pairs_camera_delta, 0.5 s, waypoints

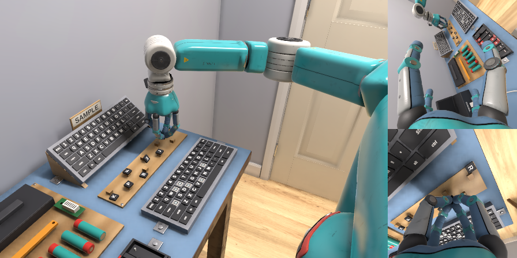R -80 11 776, -2 82 57, 95 19 -24, 4, tips 0 -9 121, 10 0 122, 0 8 121, -9 0 122. L -218 119 241, 11 -5 99, 89 46 -8, 126, tips 0 73 123, 73 0 123, 0 -73 123, -73 0 123. Base. Camera 501, 2 -82 -58

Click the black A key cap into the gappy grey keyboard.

R: position x=+23 y=+59 z=-90 rotation rx=-0.2 ry=+3.8 rz=+2.3 grip=-4 thumb thumb_x=+0 thumb_y=+2 thumb_z=-1 index index_x=-7 index_y=+0 index_z=-4 middle middle_x=+0 middle_y=-5 middle_z=-3 ring ring_x=+7 ring_y=+0 ring_z=-4 | L: position x=+0 y=+0 z=+0 | base forward=+0 left=+0 turn_left=+0.0
